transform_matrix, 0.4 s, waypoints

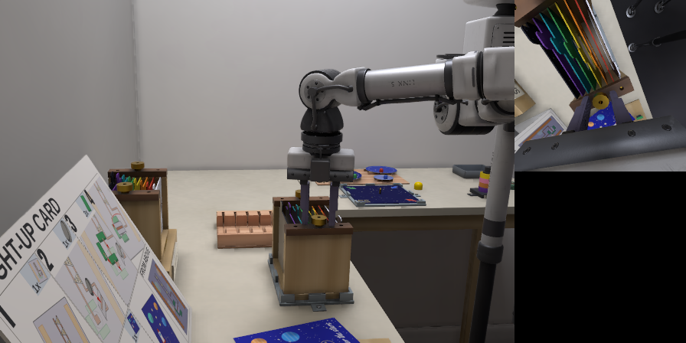R 513 247 162, 0 -2 -100, -100 -5 0, 35. Base. Camera 455 1110 454, 19 -95 -24, -98 -19 1
matrix: 0.053 -0.999 -0.002 0.513 -0.998 -0.053 -0.017 0.247 0.017 0.003 -1.000 0.162; gripper: 0.035
base: 0.000 0.000 0.000

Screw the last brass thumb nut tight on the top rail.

gripper: 0.032
